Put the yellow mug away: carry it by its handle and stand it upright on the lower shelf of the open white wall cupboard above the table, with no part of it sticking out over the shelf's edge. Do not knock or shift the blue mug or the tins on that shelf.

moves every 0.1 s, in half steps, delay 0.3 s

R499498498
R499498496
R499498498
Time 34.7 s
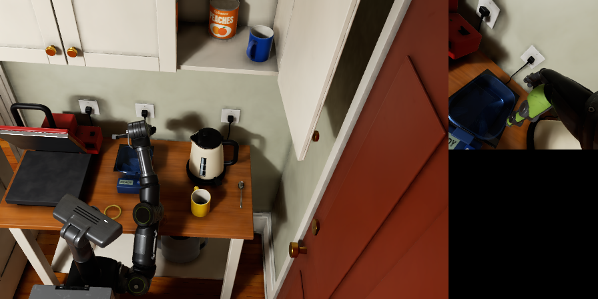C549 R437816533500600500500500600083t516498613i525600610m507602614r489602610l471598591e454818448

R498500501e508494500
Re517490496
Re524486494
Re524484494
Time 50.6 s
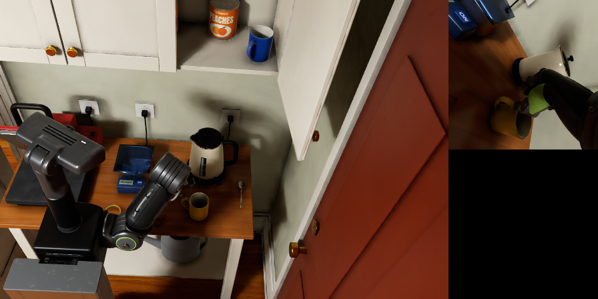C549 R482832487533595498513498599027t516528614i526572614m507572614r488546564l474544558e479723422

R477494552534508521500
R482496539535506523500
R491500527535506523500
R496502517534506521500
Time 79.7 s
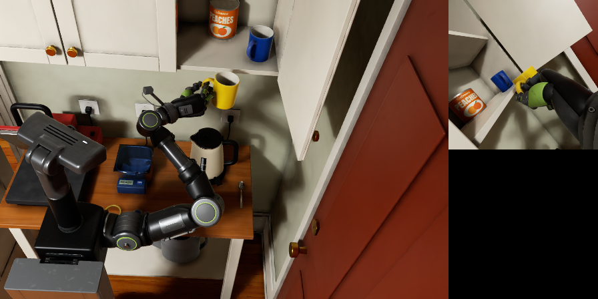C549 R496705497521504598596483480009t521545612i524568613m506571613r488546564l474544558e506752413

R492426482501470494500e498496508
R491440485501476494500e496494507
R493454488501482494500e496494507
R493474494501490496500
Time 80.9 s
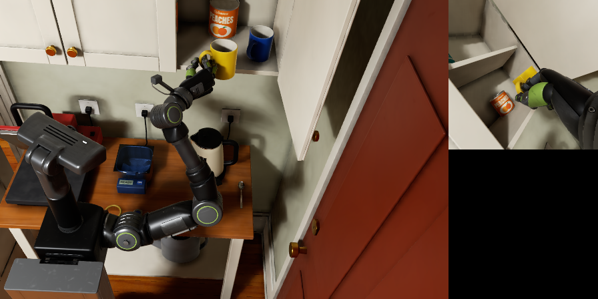C549 R494681493486505599596476514009t521545612i524568613m506571613r488546564l474544558e506752415

R500518574
R498514574
R500510574
R500506576
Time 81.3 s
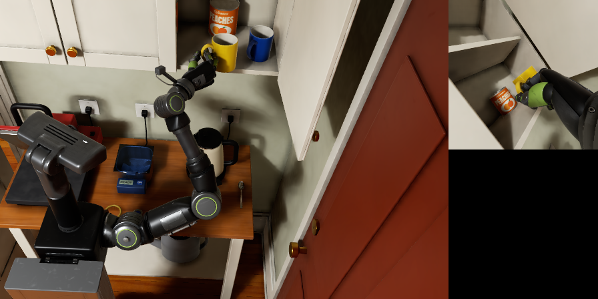C549 R495685508487505599596476514009t521545612i524568613m506571613r488546564l474544558e505752420

R499506572
R497506561
R496508549
R498508534
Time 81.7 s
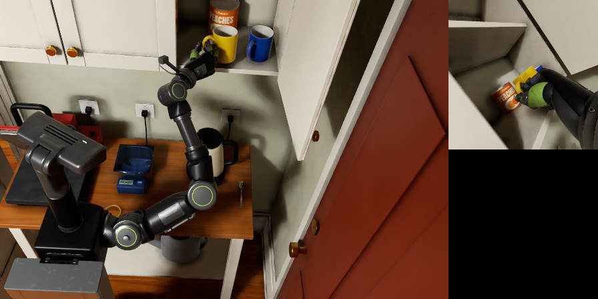C549 R495687523487505599596476514009t521545612i524568613m506571613r488546564l474544558e502749426

R499510522
R498510510
R496510499
R495508495
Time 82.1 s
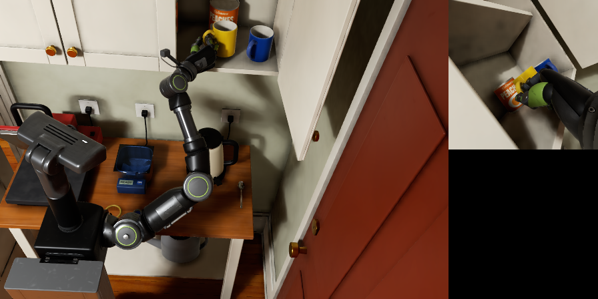C549 R495690534487505599596476514009t521545612i524568613m506571613r488546564l474544558e498747431

R497506495
hold
hold
hold
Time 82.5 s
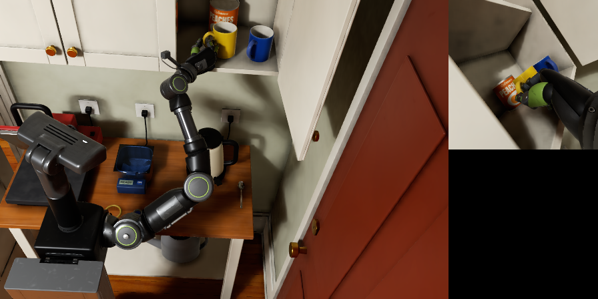C549 R495692534487505599596476514009t521545612i524568613m506571613r488546564l474544558e499748431

Rt499492500i500507501m501495501
Rt499495498i499508500
Rt499495498m501495501
R496500499500500502500t499492498i499508500m500499500
R496500499t498486501i501504500m500502500
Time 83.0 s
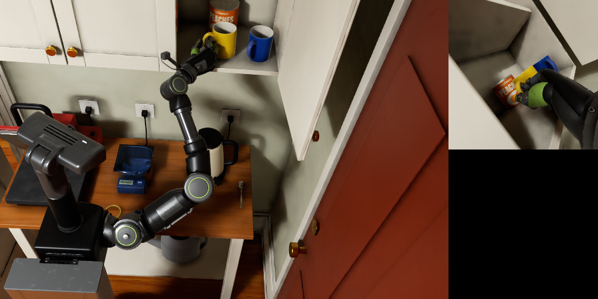C549 R495692534487505599596476514010t521543612i524568614m506571613r488546564l474544558e499748431

Rt498487502i501501500
Rt498490502
Rt499494502i501501500
Rt499496501
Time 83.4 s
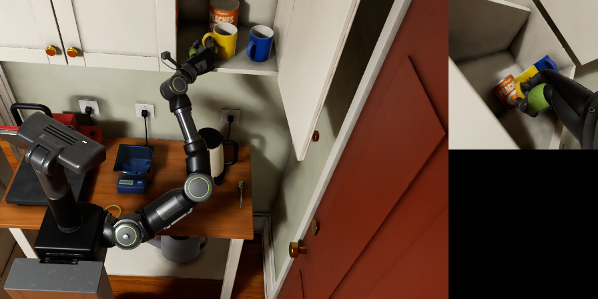C549 R495692534487505599596477514020t519534611i523574614m507567614r488546564l474544558e499748431

hold
hold
hold
hold
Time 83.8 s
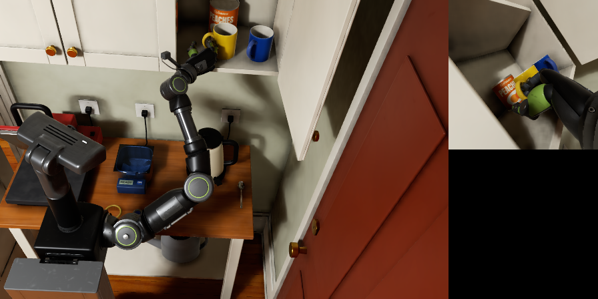C549 R495693534487505599596477514031t517523613i524571614m507569614r488546564l474544558e499748431

R495496497
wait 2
Ri501503500
Ri501505500
hold
R497498497499500504500i501505500
R497500495499500512500i501505500
R500500492498500516500i501505500
R501500486498502516500i500501500
R505498472499502512500i499498500
R505494456
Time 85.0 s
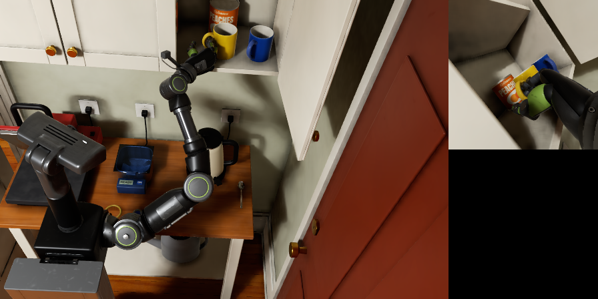C549 R495692534487505599597480514033t517523613i525575614m507569614r488546564l474544558e499748431

R507492440
R508488428i500499500
R505488437
R500492465
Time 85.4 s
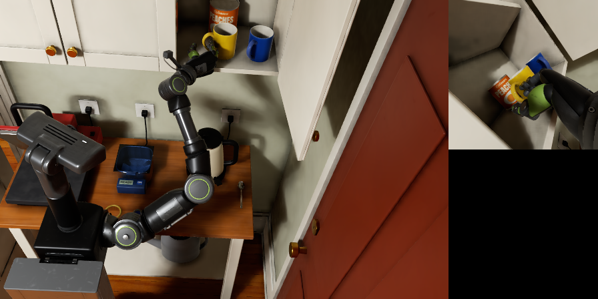C549 R496692529488505599599489513033t517523613i525574614m507569614r488546564l474544558e500748429

hold
hold
hold
hold
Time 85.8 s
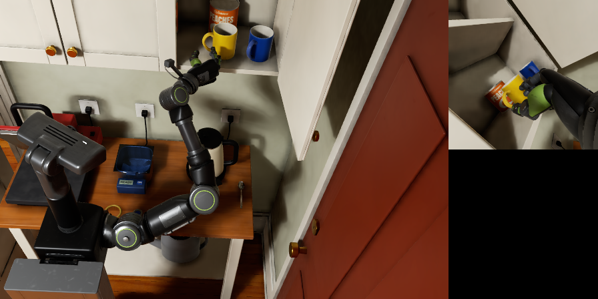C549 R498691517487505599599489513032t517523613i525574614m507569614r488546564l474544558e503751423

hold
R500498473t499498500i501506500m500511500
R502496451t499492500i501512499m500517500
R505494429t499487500i501516498m500520500
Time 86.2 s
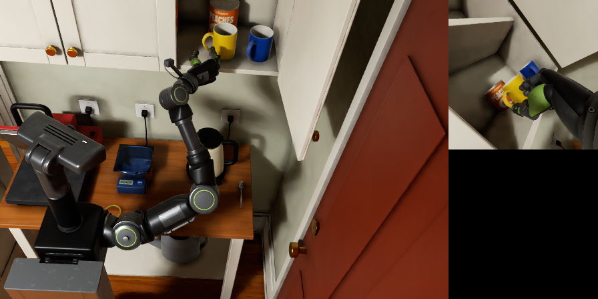C549 R498691518487505599599489513032t517523613i525573614m507569614r488546564l474544558e503751424

R505494423t500483500i500517497m500518500
R504494427t500482500i500518496m500517500
R503494437
R502494449
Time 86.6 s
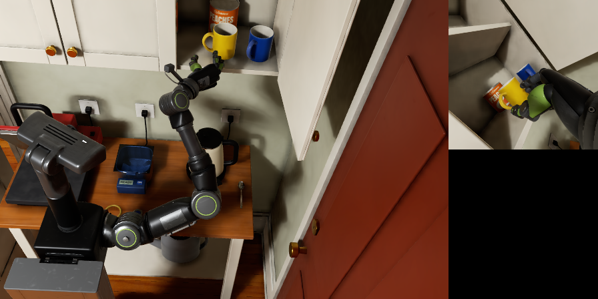C549 R499690510488505599599489513051t516516613i526582614m507585614r488546564l474544558e505753420

R501496461
R499498479m500501500
hold
hold
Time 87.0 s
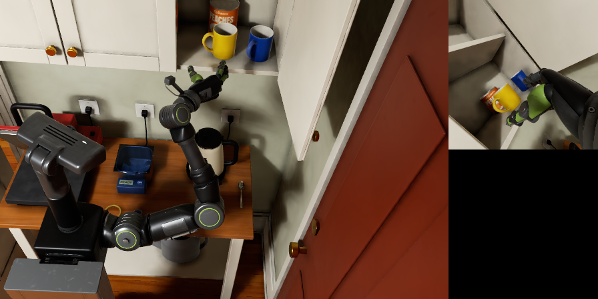C549 R501689497487505599599489513083t516498613i526598611m507601614r488546564l474544558e508757415

hold
hold
hold
R498500501
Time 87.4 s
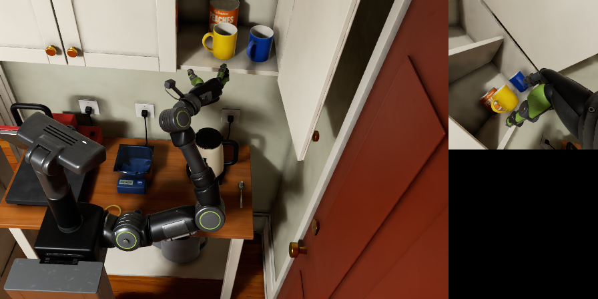C549 R501689494487505599599489513083t516498613i526598610m507602614r488546564l474544558e508757414

hold
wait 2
R498498500
hold
hold
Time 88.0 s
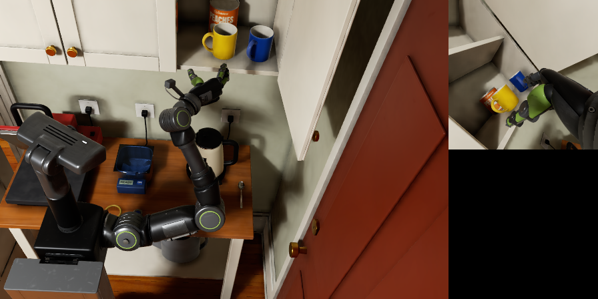C549 R501690494487505599599489513083t516498613i526598610m507602614r488546564l474544558e508758414

hold
hold
hold
hold
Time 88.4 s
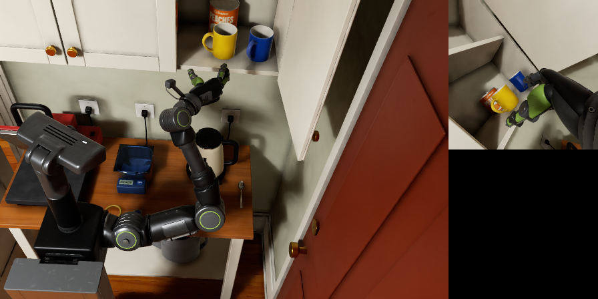C549 R501689494487505599599489513083t516498613i526598610m507602614r488546564l474544558e508758414

hold
hold
hold
hold
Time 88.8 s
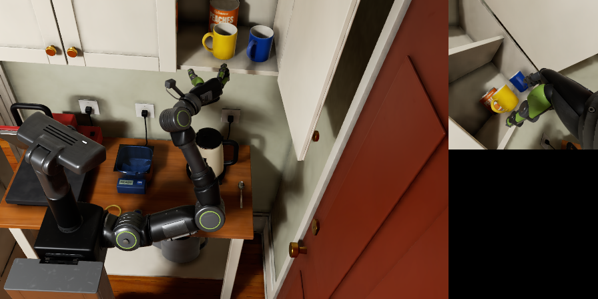C549 R501689494487505599599489513083t516498613i526598610m507602614r488546564l474544558e508758414

done
